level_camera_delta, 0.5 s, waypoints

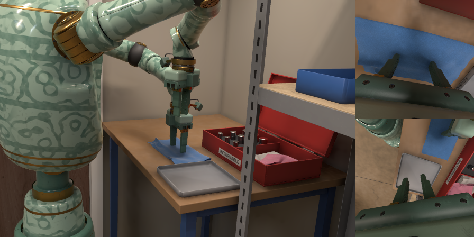R 21 259 1091, 0 100 0, 60 1 80, 28. L 20 427 1279, 0 100 0, 43 0 -90, 70. Base. Camera 449, 1 25 97, 100 -5 0

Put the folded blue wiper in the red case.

R500500500500500499500 L500506500500500500500 B500500500
